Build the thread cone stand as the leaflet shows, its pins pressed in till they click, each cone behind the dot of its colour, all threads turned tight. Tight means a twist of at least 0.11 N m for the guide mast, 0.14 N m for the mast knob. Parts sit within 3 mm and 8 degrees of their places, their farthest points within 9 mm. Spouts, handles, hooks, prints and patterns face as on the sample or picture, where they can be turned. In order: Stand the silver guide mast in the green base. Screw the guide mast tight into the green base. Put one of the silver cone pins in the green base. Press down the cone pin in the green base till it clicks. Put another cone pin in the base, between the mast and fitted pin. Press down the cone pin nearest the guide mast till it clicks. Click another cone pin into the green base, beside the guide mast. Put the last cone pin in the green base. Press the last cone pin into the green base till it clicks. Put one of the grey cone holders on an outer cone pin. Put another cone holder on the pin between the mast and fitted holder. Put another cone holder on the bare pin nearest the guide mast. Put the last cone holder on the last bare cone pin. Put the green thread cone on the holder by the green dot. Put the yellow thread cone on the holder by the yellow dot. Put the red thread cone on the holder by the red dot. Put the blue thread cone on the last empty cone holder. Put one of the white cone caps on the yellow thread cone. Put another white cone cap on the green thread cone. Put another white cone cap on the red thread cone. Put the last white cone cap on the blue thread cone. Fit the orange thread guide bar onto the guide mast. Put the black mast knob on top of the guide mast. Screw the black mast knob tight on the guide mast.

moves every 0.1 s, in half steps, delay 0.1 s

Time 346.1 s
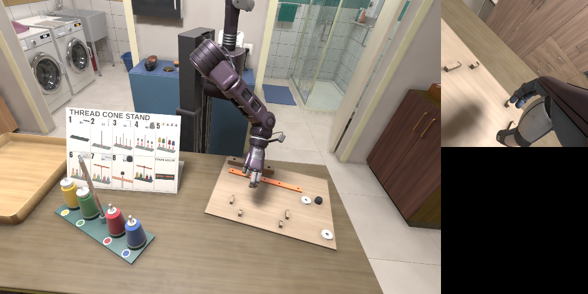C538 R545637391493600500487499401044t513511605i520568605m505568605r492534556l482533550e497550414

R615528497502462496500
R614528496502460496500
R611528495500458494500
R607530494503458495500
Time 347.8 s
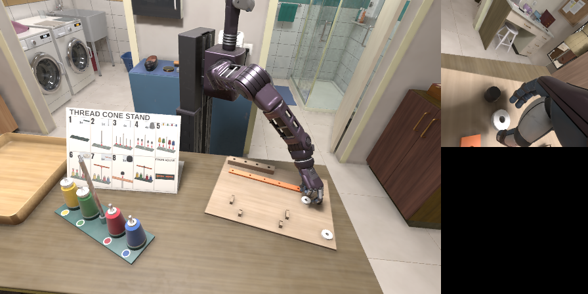C538 R595651389500600500556500417044t513511605i520568605m505568605r492534556l482533550e531564412

R500534497
R500522497
hold
hold
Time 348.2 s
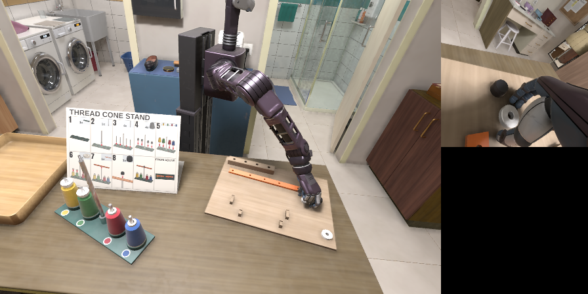C538 R595657389500600500556500417044t513511605i520568605m505567605r492534556l482533550e533568411

Rt500505500i500495500m500495500
hold
Ri500495500
Rt500505500i500495500m500495500
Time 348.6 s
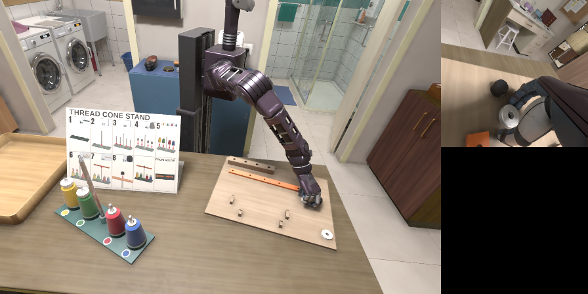C538 R595657389500600500556500417038t513513605i520564605m505563605r492534556l482533550e533568411

Ri500495500
Rt500505500i500495500m500496500
Rt500505500i500495500m500496500
Rt500506499i500495500m500496500
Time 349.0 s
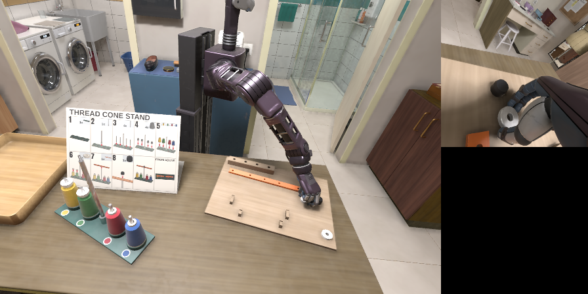C538 R595657389500600500556500417031t513515605i520558605m505559605r492534556l482533550e533568411

Rt500501499i500499500m500495500
Rt500508498i500497499m500498499
Rt501519496i499493498m500494497r500500498l500501499
Rt503528492i499489496m499490495l501500498
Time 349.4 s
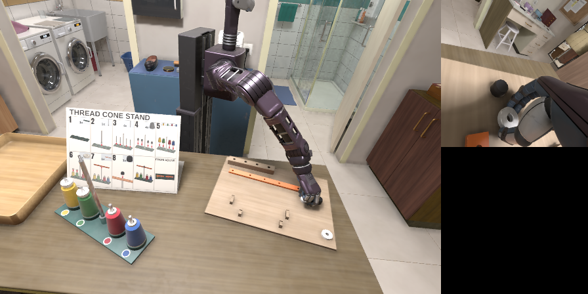C538 R595657389500600500556500417028t512516604i520556605m505556605r492534555l482533550e533568411

R502502496t503529491i498487496m499488495r500500497l501500498
R502482496l501500498
R502462496i498487496r500500498l500500498
R500468497m500487495r500500498l500500498
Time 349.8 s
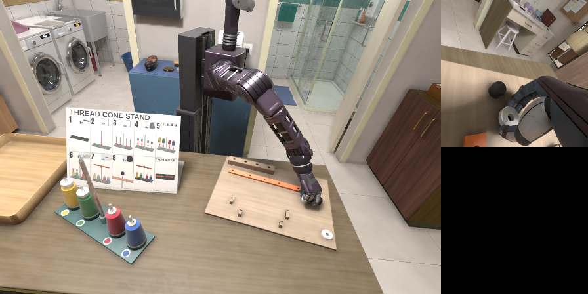C538 R595654389500600500556500417026t512518604i520556605m505557605r492534552l483533547e532567411

R500488497r500500498l500500498
hold
Rr500500498l500501498
hold
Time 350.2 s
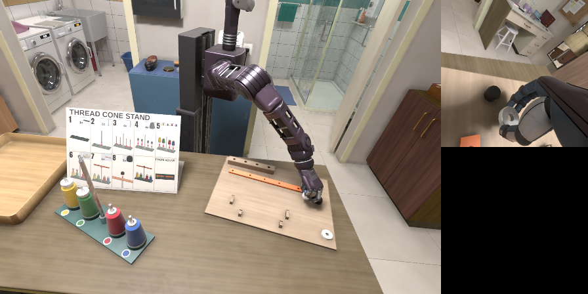C538 R595651389500600500556500417026t512518604i520556605m505557605r492533550l482533545e531564412

R492496491500502500500
R476484482500510500500r499501499l500501499
R451468466500516500500
R428458455501518501500
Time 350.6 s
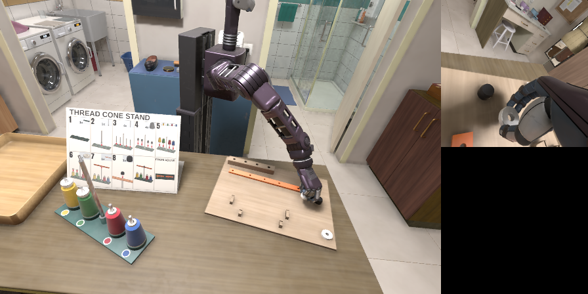C538 R592648387500600500552500415026t512518604i520556605m505557605r492534549l482534543e529563411

R411456448501518501500t503527492i498486496r500501499
R404456446500520500500
R403460447500520500500
R400462450501518501500
